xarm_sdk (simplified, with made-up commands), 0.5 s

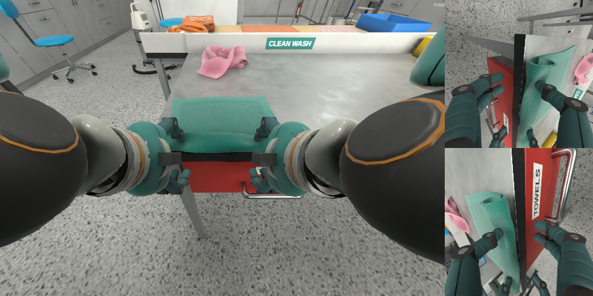R 378 -72 804, 66 10 -74, -75 0 -66, 51, tips 0 -35 146, 12 33 147, -12 33 147. L 377 83 801, 64 -11 -76, 76 0 65, 52, tips 0 36 145, 12 -33 147, -12 -33 147. Base. Head 0 48. Camera 187 0 1036, 67 0 -74, 0 -100 0
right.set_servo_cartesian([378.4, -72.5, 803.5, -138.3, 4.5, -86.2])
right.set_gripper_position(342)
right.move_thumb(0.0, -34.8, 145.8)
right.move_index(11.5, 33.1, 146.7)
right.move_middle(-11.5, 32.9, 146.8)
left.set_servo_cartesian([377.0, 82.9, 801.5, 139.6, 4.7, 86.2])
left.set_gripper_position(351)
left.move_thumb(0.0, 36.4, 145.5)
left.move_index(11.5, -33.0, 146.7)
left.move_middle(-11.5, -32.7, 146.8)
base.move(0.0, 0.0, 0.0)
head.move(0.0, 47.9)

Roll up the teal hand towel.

right.set_servo_cartesian([369.0, -72.8, 805.9, -132.6, 4.0, -85.7])
right.set_gripper_position(222)
right.move_thumb(0.0, -25.0, 145.9)
right.move_index(11.5, 24.0, 146.7)
right.move_middle(-11.5, 24.3, 146.9)
left.set_servo_cartesian([368.7, 82.0, 804.3, 134.3, 4.4, 85.8])
left.set_gripper_position(241)
left.move_thumb(0.0, 27.9, 145.6)
left.move_index(11.5, -23.9, 146.8)
left.move_middle(-11.5, -23.6, 146.8)
head.move(-0.1, 47.9)
